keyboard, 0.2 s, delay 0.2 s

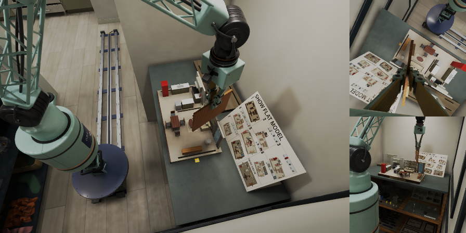R 160 605 454, 4 100 1, -58 2 82, 7. Base. Camera 949, -1 84 54, 100 1 0

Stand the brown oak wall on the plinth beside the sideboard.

> a27 f1 s38 e8 x7
